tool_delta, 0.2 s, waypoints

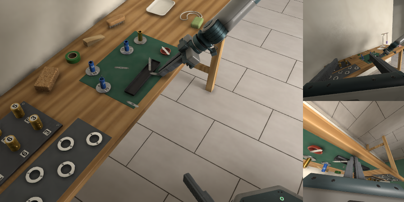R 35 786 815, -69 72 -3, 5 0 -100, 6. L 2 483 181, -50 7 86, 86 3 50, 128. Camera 805, -1 77 64, 100 1 0

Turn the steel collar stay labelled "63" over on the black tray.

R501501502500500500502 L500500501
